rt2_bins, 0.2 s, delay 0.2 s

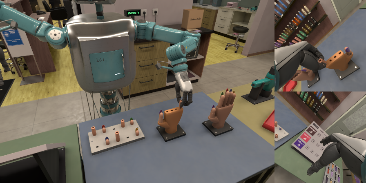R 375 -426 1157, 0 0 -100, 100 0 0, 96, tips 15 -12 123, 21 106 124, 4 106 125. L 566 230 979, 0 0 -100, -100 -1 0, 11, tips 15 -33 124, 22 -60 125, 4 -59 125. Base. Camera 1043 -162 1431, -78 30 -56, 36 93 -1

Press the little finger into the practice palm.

0 128 128 128 128 128 128 0 128 128 128 128 128 128 128 128 128 128 128 127 128 128 128 255 128 128 128 128 128 128 128 128 128 128 128 128
